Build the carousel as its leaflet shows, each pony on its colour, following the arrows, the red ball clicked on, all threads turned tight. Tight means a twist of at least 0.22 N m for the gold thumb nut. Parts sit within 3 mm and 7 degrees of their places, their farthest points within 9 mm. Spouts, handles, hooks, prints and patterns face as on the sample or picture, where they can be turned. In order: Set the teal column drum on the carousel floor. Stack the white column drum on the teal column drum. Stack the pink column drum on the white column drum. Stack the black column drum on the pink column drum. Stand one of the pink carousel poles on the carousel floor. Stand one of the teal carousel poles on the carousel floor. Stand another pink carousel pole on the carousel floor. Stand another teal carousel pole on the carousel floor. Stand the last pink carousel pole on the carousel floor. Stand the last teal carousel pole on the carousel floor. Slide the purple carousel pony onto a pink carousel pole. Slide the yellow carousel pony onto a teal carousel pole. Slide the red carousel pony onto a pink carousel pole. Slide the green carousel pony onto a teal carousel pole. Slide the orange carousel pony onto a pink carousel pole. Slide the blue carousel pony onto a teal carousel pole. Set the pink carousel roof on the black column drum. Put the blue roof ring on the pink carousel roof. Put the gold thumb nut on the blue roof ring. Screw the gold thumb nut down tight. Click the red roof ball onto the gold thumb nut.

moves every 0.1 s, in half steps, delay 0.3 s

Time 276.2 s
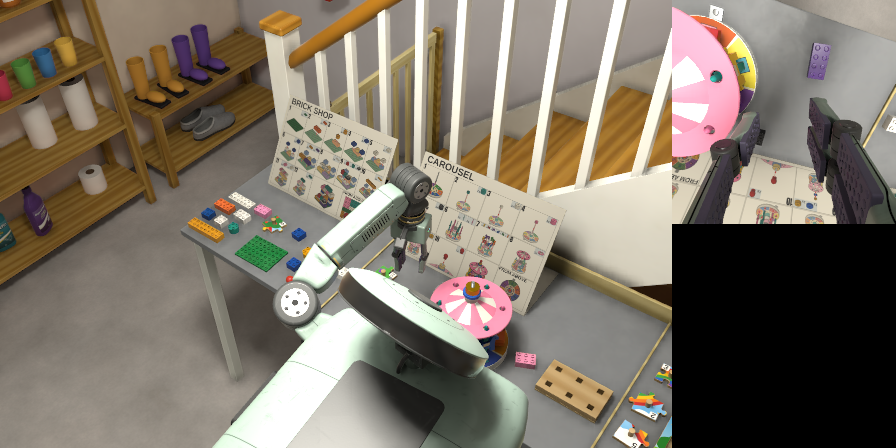C542 R517802553500600500406500533042e457773492

R409538545502462502500
R407540545502462502500
R407540545502462502500
R409540545500462500500
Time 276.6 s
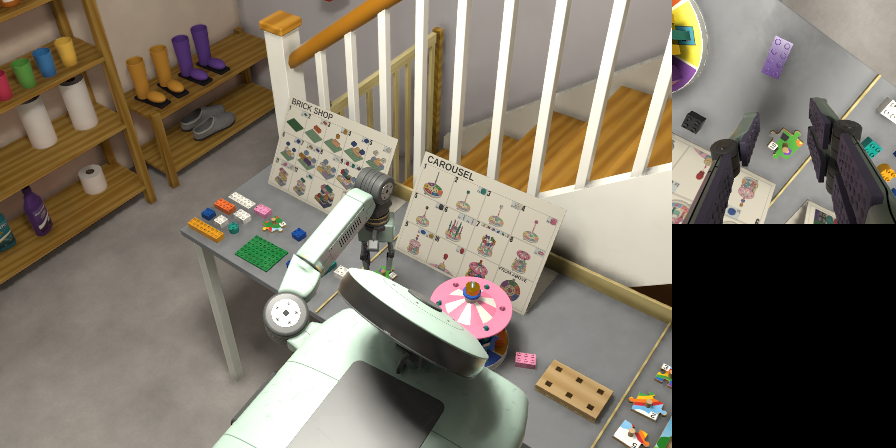C542 R498811562501600499400501506042e453777489

R409540545500462500500
R410540547500462502500
R410540547502462502500
R410542547502462502500
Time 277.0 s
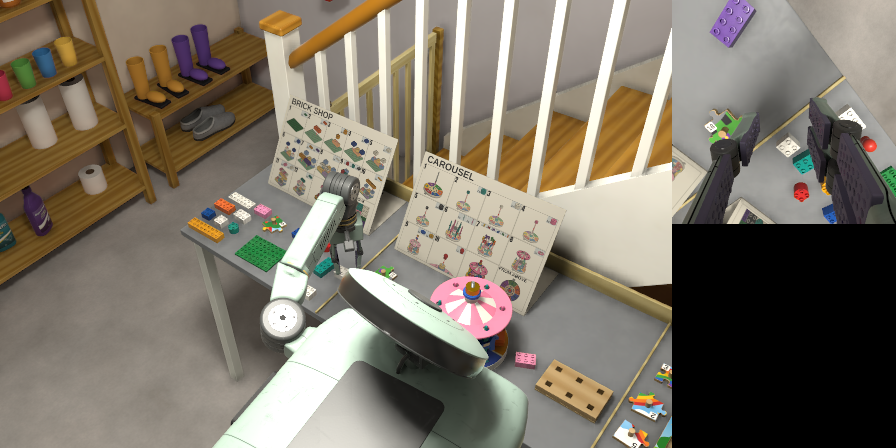C542 R479819572501600499402501478042e451781489

R409544545500462502500
R413546546500462502500
R422550540502468502500
R432552536502476502500
